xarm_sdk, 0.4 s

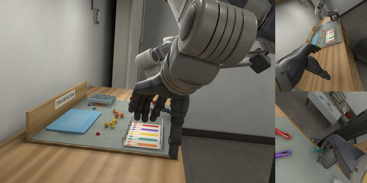R 313 -145 26, 0 0 -100, -97 -24 0, 1, tips 18 34 106, 19 57 108, 7 44 66, -10 40 58, -21 40 53. L 349 393 145, 8 -18 -98, -40 89 -20, 96, tips 15 12 123, 21 -106 124, 4 -106 125, -13 -107 122, -28 -104 102. Base. Camera 352 852 313, 10 -97 -21, -99 -11 8
right.set_servo_cartesian([313.2, -145.4, 25.6, 180.0, 0.2, -76.1])
right.set_gripper_position(10)
right.move_thumb(18.1, 34.1, 106.0)
right.move_index(18.6, 56.5, 108.2)
right.move_middle(6.7, 43.8, 66.2)
right.move_ring(-9.5, 40.3, 58.5)
right.move_little(-21.3, 40.4, 53.0)
left.set_servo_cartesian([349.2, 393.1, 145.3, -168.4, 0.0, -155.8])
left.set_gripper_position(850)
left.move_thumb(15.1, 12.0, 123.1)
left.move_index(21.1, -105.7, 124.2)
left.move_middle(4.0, -106.2, 125.3)
left.move_ring(-12.5, -106.9, 121.5)
left.move_little(-28.1, -104.4, 102.2)
base.move(0.0, 0.0, 0.0)

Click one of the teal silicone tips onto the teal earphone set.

right.set_servo_cartesian([323.2, -146.7, 34.0, 179.9, 0.2, -79.5])
right.set_gripper_position(0)
right.move_thumb(17.7, 39.5, 102.9)
right.move_index(20.1, 48.0, 103.4)
right.move_middle(6.7, 44.3, 63.3)
right.move_ring(-10.0, 41.1, 56.7)
right.move_little(-21.1, 40.9, 52.0)
left.set_servo_cartesian([349.3, 393.0, 145.4, -168.4, 0.0, -155.8])
base.move(-0.1, 0.0, 0.0)
